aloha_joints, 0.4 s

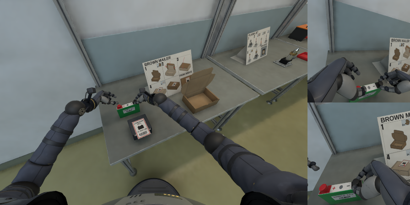R joints 40 7 -52 74 32 -40 62, 613 118 937, -1 71 -71, 100 2 0, 7, tips 16 31 124, 15 61 125, 7 45 64, -10 43 57, -22 41 52. L joints 8 38 -10 110 41 -50 62, 570 229 999, 30 -68 -67, -92 -40 0, 21, tips 15 -22 124, 15 -72 125, 7 -43 74, -10 -40 66, -21 -39 60. Torso joints 794. Base. Head 0 50. Camera 127 1 1501, 64 0 -77, 0 -100 0
[0.146, 0.663, -0.179, 1.926, 0.711, -0.871, 1.082, 0.22, 0.015, -0.022, 0.124, 0.015, -0.072, 0.125, 0.007, -0.043, 0.074, -0.010, -0.040, 0.066, -0.021, -0.039, 0.060, 0.691, 0.124, -0.909, 1.300, 0.551, -0.698, 1.085, 0.07, 0.016, 0.031, 0.124, 0.015, 0.061, 0.125, 0.007, 0.045, 0.064, -0.010, 0.043, 0.057, -0.022, 0.041, 0.052, 0.794, 0.000, 0.000, 0.000, 0.001, 0.873]

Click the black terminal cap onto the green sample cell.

[0.147, 0.663, -0.179, 1.926, 0.711, -0.872, 1.082, 0.22, 0.015, -0.022, 0.124, 0.015, -0.072, 0.125, 0.007, -0.043, 0.074, -0.010, -0.040, 0.065, -0.021, -0.039, 0.060, 0.690, 0.124, -0.909, 1.299, 0.551, -0.698, 1.084, 0.12, 0.016, 0.027, 0.124, 0.015, 0.065, 0.125, 0.007, 0.044, 0.065, -0.010, 0.043, 0.058, -0.022, 0.041, 0.052, 0.794, 0.000, 0.000, 0.000, 0.001, 0.873]
